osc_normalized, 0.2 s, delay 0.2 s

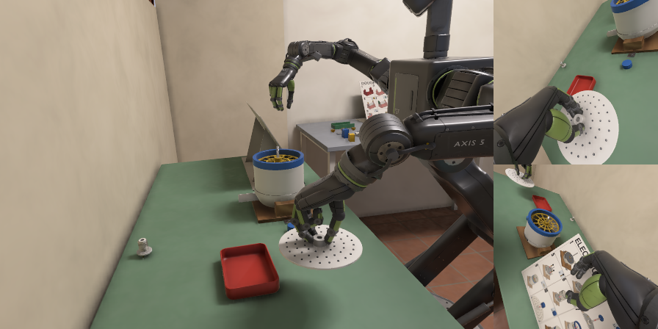R 445 -219 271, 0 1 -100, 72 69 1, 32, tips 15 23 124, 23 70 125, 6 70 125, -10 40 66, -22 39 59. L 439 473 128, 1 -1 -100, -90 44 -1, 15, tips 14 -30 124, 24 -58 126, 6 -61 125, -10 -42 56, -22 -41 51. Base. Camera 535 1030 457, 5 -95 -31, -100 -3 -7

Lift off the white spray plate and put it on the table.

[0.000, 0.002, 0.000, 0.000, 0.000, 0.000, 0.34, 0.000, 0.000, 0.000, 0.000, 0.000, 0.000, 0.000, 0.000, 0.000, 0.000, 0.000, 0.000, 0.000, 0.000, 0.000, -0.013, 0.105, -0.179, 0.006, 0.002, 0.000, 0.99, 0.000, 0.000, 0.000, 0.000, 0.000, 0.000, 0.000, 0.000, 0.000, 0.000, 0.000, 0.000, 0.000, 0.000, 0.000, 0.000, 0.000, 0.000]
